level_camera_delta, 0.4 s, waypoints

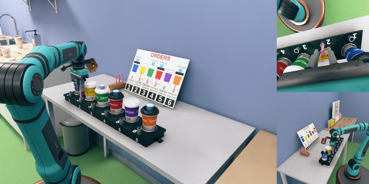R -317 452 1148, 0 100 0, -72 0 69, 28. Base. Camera 572, 1 37 93, 100 -2 0

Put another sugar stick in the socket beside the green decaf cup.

R504449507500500500500 B500500500
